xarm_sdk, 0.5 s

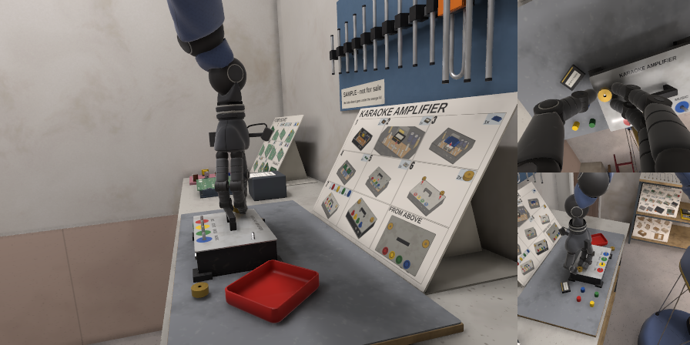R 680 12 84, 0 1 -100, -61 -79 0, 23, tips 0 -24 177, 15 22 178, -15 22 178. Base. Camera 419 -614 252, 45 88 -16, 88 -46 -7
arm.set_servo_cartesian([680.0, 12.2, 84.3, -179.8, 0.3, -37.6])
arm.set_gripper_position(131)
arm.move_thumb(0.0, -23.5, 176.5)
arm.move_index(15.2, 22.5, 178.1)
arm.move_middle(-15.2, 22.4, 177.9)
base.move(0.0, 0.0, 0.0)

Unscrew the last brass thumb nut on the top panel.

arm.set_servo_cartesian([681.2, 9.9, 84.6, -180.0, 0.0, -94.0])
arm.set_gripper_position(129)
arm.move_thumb(0.0, -23.3, 176.5)
arm.move_index(15.2, 22.6, 178.0)
arm.move_middle(-15.2, 22.0, 177.9)
